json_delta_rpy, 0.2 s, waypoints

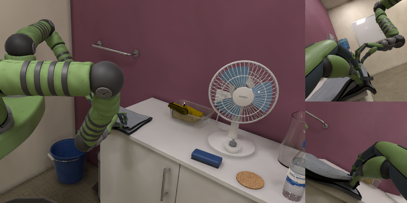R 515 102 836, 52 64 -56, 36 43 83, 3, tips 16 35 146, 23 51 142, 7 55 143. L 382 264 836, 32 -68 -66, -49 47 -73, 0, tips 15 -35 146, 23 -49 143, 6 -51 144. Camera 490 -1028 1429, 13 92 -38, 99 -11 7

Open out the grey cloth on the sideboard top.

{"right": {"position": {"x": 29.4, "y": 30.9, "z": 34.7}, "rotation": {"roll": -1.6, "pitch": 1.1, "yaw": 0.0}, "grip": 0.00, "thumb": {"thumb_x": 0.1, "thumb_y": 20.6, "thumb_z": -2.9}, "index": {"index_x": -2.0, "index_y": -10.1, "index_z": -4.1}, "middle": {"middle_x": -0.4, "middle_y": -7.2, "middle_z": -2.9}}, "left": {"position": {"x": 21.9, "y": 24.2, "z": 29.3}, "rotation": {"roll": -3.0, "pitch": 2.6, "yaw": -0.1}, "thumb": {"thumb_x": 1.5, "thumb_y": -20.2, "thumb_z": -2.8}, "index": {"index_x": -2.7, "index_y": 10.0, "index_z": -4.9}, "middle": {"middle_x": 0.1, "middle_y": 6.7, "middle_z": -3.4}}}
